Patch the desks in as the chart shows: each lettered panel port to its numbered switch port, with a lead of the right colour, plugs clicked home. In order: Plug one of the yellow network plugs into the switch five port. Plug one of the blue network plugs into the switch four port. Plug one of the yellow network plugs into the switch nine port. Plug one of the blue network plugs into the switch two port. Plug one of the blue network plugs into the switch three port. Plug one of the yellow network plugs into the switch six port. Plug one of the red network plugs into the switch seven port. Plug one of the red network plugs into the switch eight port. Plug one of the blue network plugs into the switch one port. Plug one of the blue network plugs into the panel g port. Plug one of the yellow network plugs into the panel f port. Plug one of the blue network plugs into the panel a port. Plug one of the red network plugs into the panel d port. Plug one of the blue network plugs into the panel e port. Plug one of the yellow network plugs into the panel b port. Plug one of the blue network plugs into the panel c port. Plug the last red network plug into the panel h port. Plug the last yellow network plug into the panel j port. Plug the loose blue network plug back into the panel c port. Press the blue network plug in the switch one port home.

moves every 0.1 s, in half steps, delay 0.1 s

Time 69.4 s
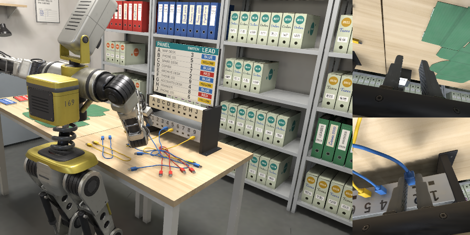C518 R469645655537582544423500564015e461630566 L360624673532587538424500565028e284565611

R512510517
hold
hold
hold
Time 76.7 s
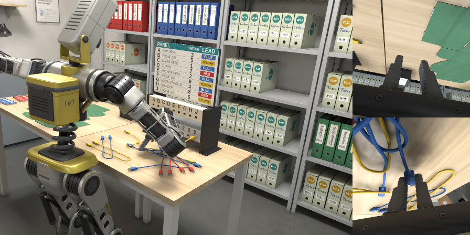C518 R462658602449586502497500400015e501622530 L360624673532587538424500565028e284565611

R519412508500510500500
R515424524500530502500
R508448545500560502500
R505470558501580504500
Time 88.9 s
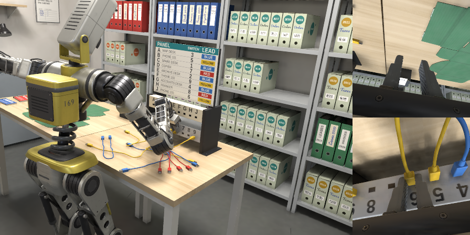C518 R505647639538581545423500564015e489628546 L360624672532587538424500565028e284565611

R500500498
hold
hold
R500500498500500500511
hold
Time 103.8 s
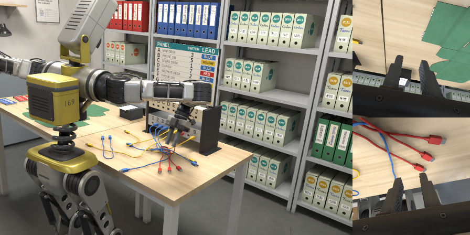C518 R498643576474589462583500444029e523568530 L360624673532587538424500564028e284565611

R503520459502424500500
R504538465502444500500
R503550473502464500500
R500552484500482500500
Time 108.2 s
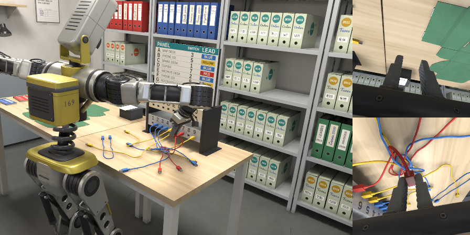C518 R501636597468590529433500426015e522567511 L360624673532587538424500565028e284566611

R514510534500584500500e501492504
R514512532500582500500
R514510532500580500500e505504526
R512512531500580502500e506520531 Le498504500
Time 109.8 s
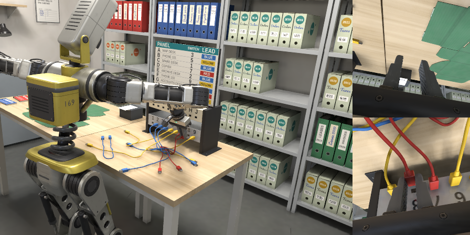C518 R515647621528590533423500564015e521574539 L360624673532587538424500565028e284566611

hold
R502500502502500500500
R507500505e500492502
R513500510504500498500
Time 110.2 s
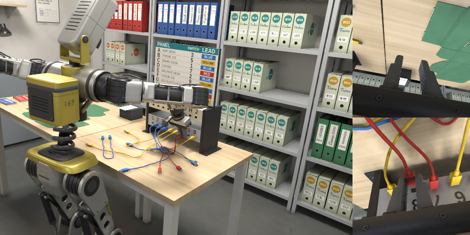C518 R516647622528590534423500564015e521574538 L360624673532587538424500565028e284566611

R514498516
R514500514
R512500515
R514500516
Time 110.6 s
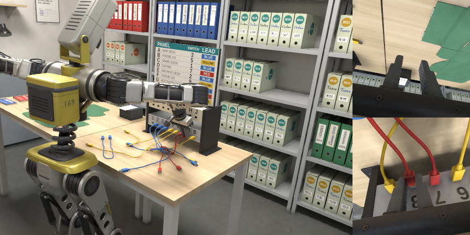C518 R518647624529589535423500564015e521573540 L360624673532587538424500564028e284566611

R517500520
R517500520
R516500518
R509500511
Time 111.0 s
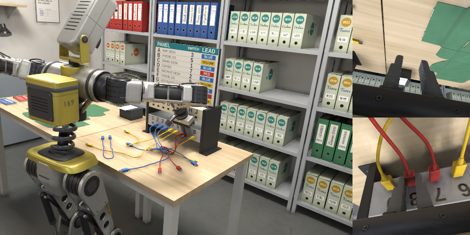C518 R520647626528590534423500564015e521574542 L360624672532587538424500565028e284566611

R504500503
R500500498
hold
R500500498
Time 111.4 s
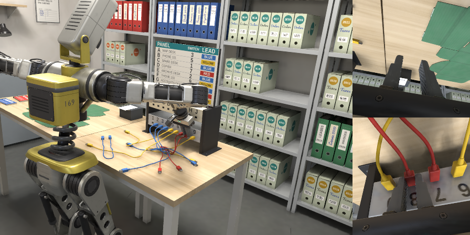C518 R520647626529589535423500564015e521574542 L360624673532587538424500564028e284566611

hold
hold
R500500498500500500511
hold
hold
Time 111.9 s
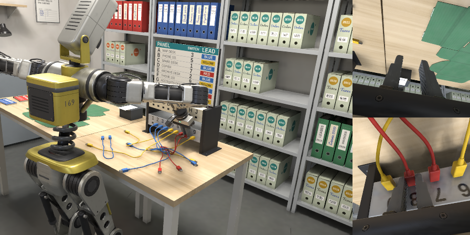C518 R520647626529589535423500564026e521574541 L360624673532587538424500565028e284566611

hold
R498496500
R493480495
R487464490500500500503
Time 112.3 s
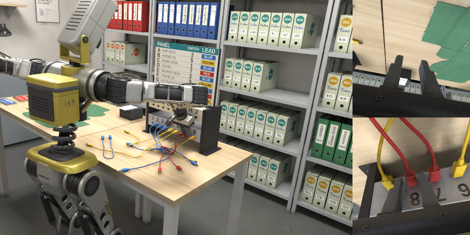C518 R519647626529589535423500564026e521574541 L360624673532587538424500565028e284566611

R474456487500496500500
R455458492500492500500
R424476504502482498500e498486514
R397494517504472498500
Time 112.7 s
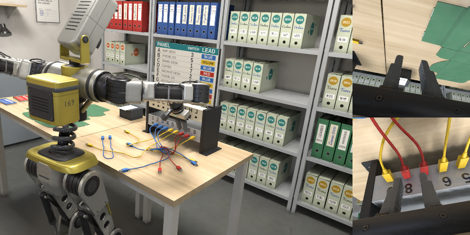C518 R512638624528589537421500561029e522571538 L360624673532587538424500565028e284566611

R384504523504468498500
R382506523504468498500
R380506523504466499500e480506561
R378504524504466499500e476502566
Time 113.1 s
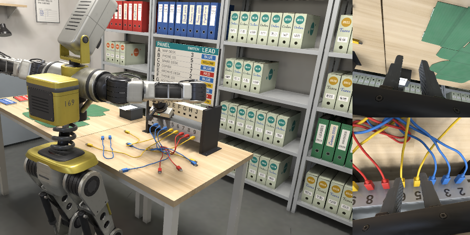C518 R488639628520587545409500541029e520571547 L360624673532587538424500564028e284566611

R378504524504466499500 Le500496500
R378506524504466499500
R378506524506466499500
R378506522506468499500
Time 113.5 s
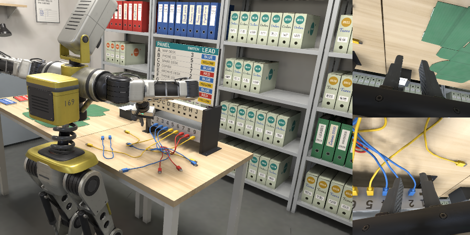C518 R462640633509586551401500517029e513572562 L360624673532587538424500564028e284565611

R378504522504468501500
R380504521504466501500e446512563
R380506521504466501500e439508562
R384510521506468501500e437514556
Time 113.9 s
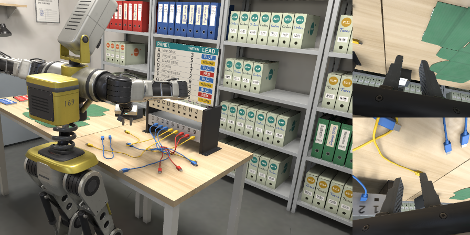C518 R436641638496584555400500492029e502576576 L360624673532587538424500564028e284565611

R404522518504474501500e443522544
R428536517502480502500e450526533
R454546518502488502500
R474552515502494500500
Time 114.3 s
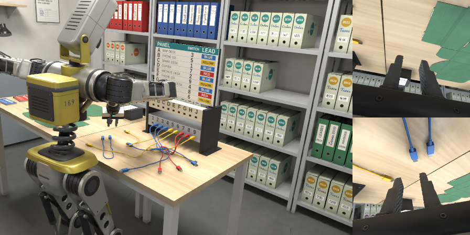C518 R417647642486582555403500475029e490580586 L360624673532587538424500564028e284565611

R487548512
R495540509
R499522504
hold
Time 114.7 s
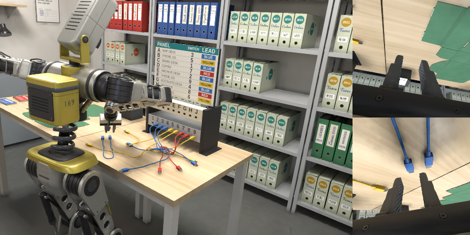C518 R414656645485582555404500474029e485587587 L360624673532587538424500565028e284565611

hold
R502502502
R501512510
R498524516
R494532519500502500500
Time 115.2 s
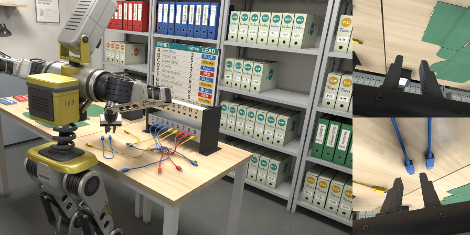C518 R414657646485582555403500474029e485588587 L360624673532587538424500565028e284565611

R496534517
R498528512500502500500
R499520506
R498510502
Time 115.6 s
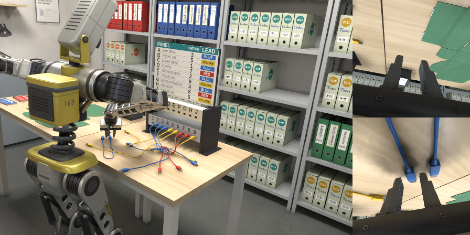C518 R413664649486582555403500475029e481593588 L360624673532587538424500564028e284565611

R500504502500500500471
Re500494502
hold
hold
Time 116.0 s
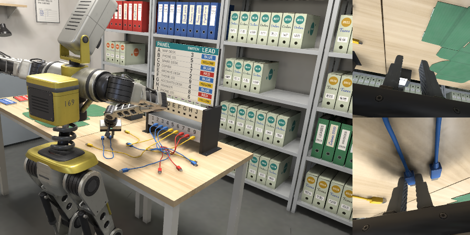C518 R413665650486582555403500475015e480593588 L360624673532587538424500565028e284565611

hold
hold
R500498498
R503482492
R504464485
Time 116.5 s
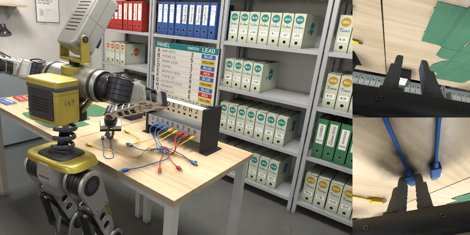C518 R413665649486582555403500475015e480593588 L360624673532587538424500565028e284565611

R506442483
R506424481e524452501
R512416484500504500500e524444501
R523418489500514500500e524450497
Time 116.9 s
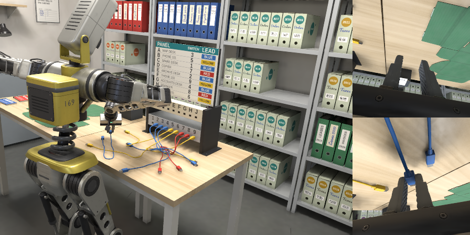C518 R414654646486582556403500475015e485586588 L360624673532587538424500565028e284565611

R555430507500534500500e527462490
R590446523500556500500e523474489
R613468534500572500500e519486490
R622488537500578500500e511498493
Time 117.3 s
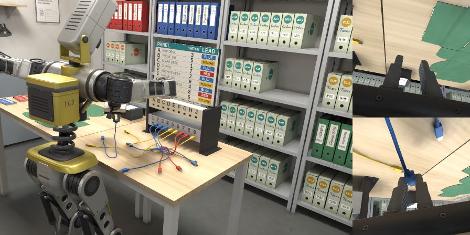C518 R426639647499582557400500499015e490578586 L360624673532587538424500565028e284565611

R620512537500576500500e502508498
R609528534500568500500e494520501
R587532531500548498500e490522503
R562526530500530498500e489516505
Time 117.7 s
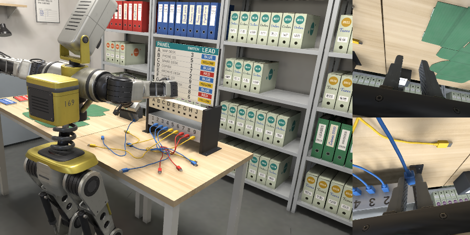C518 R450640654529582549414499551015e491579585 L360624673532587538424500565028e284565611

R544522529500516500500
R534520530500510500500
R530518528
R524516527
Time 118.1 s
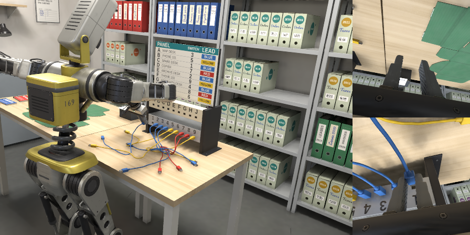C518 R461645661537582544423500564015e490583586 L360624673532587538424500564028e284565611

R514510516
hold
hold
hold
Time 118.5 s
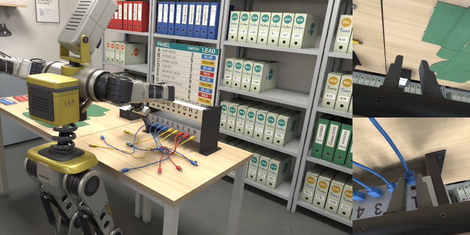C518 R465647664537582544423500564015e489584586 L360624673532587538424500565028e284565611

hold
hold
R507498505
R514498512502500500500
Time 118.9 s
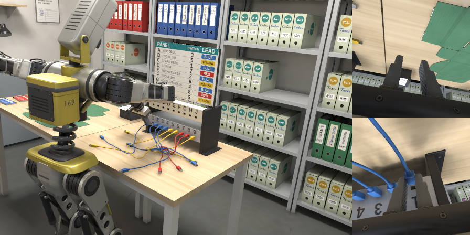C518 R465647664537582544423500564015e489584586 L360624673532587538424500565028e284565611

R514498514
R512500515
R512500515
R514500516
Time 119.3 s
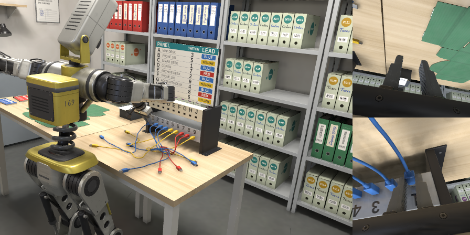C518 R467647667537582544423500564015e488584586 L360624673532587538424500565028e284565611

R517500520
R517500520
R516500518
hold
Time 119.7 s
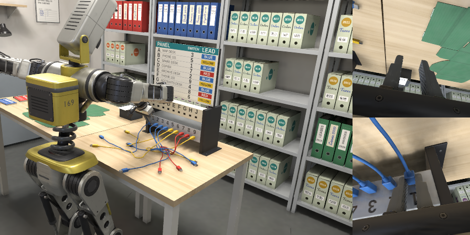C518 R469647669537582543423500564015e487584587 L360624672532587538424500565028e284565611

R506500503
R500500498e504494499
hold
R500500498
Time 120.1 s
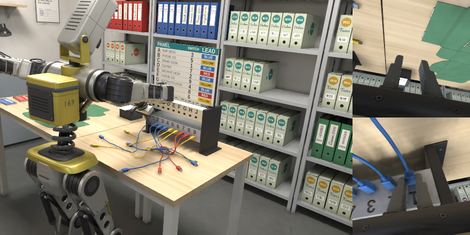C518 R469647669537582544423500564015e488584587 L360624673532587538424500565028e284565611

hold
hold
R500500498500500500511
hold
hold
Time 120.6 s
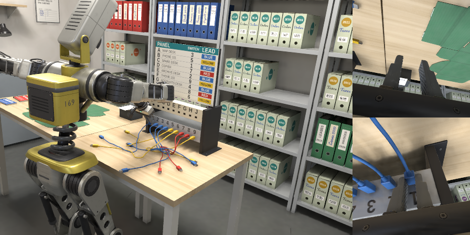C518 R469647669537582545423500564015e488583587 L360624673532587538424500565028e284565611

hold
R498492496
R491476489
R491462477500504500494
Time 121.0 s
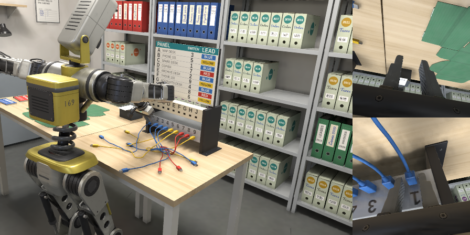C518 R469646669537582544423500564026e488583587 L360624673532587538424500565028e284565611

R495456462498510500500
R519466443495524505500
R549488423493542507500e537492473
R571504408493556509500e546498462
